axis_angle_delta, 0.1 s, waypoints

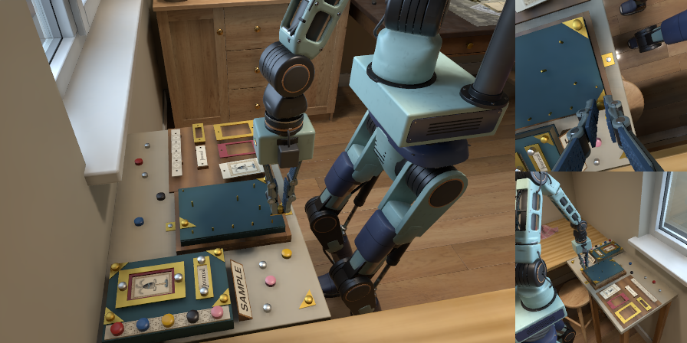R 353 200 86, 0 0 -100, -100 4 0, 12. Base. Camera 509 729 632, -16 -75 -65, -98 20 0

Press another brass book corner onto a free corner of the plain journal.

position: 0.1 -1.6 -0.6; rotation: -0.47 -0.17 -0.87 1.0; gripper: 0.0
base: 0.0 0.0 0.0
